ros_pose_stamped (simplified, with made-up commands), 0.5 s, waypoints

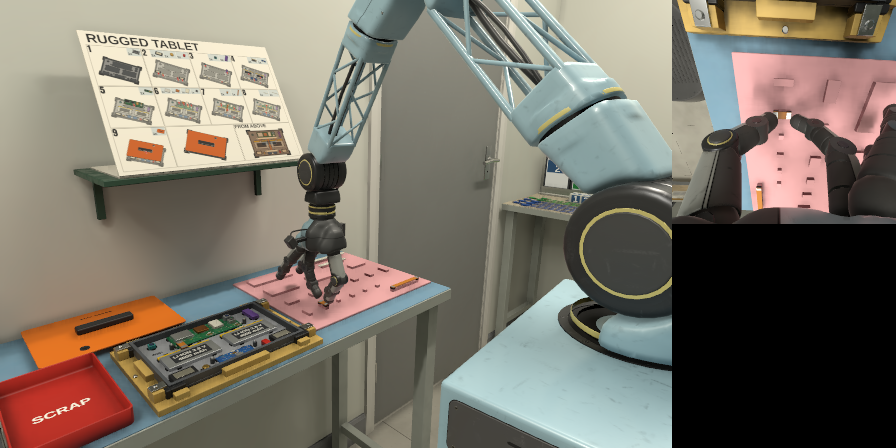R 677 -123 45, 0 0 -100, 100 -9 0, 16, tips 0 -21 176, 30 124 157, 0 19 178, -30 124 157. Base. Camera -9 570 461, 66 -71 -25, -73 -68 0
pose: {position: {x: 0.6772, y: -0.1225, z: 0.0453}, orientation: {x: -0.738, y: -0.675, z: 0.000, w: 0.002}}
gripper: {position: 0.0160}
thumb: {thumb_x: 0.0000, thumb_y: -0.0207, thumb_z: 0.1759}
index: {index_x: 0.0303, index_y: 0.1245, index_z: 0.1568}
middle: {middle_x: 0.0000, middle_y: 0.0186, middle_z: 0.1781}
ring: {ring_x: -0.0303, ring_y: 0.1243, ring_z: 0.1568}
base: {forward: 0.0000, left: 0.0000, turn_left: 0.000}

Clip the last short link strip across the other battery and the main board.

pose: {position: {x: 0.6765, y: -0.1224, z: 0.0391}, orientation: {x: -0.738, y: -0.675, z: -0.001, w: 0.001}}
gripper: {position: 0.0162}
thumb: {thumb_x: 0.0000, thumb_y: -0.0208, thumb_z: 0.1759}
index: {index_x: 0.0303, index_y: 0.1246, index_z: 0.1567}
middle: {middle_x: 0.0000, middle_y: 0.0188, middle_z: 0.1780}
ring: {ring_x: -0.0303, ring_y: 0.1243, ring_z: 0.1567}
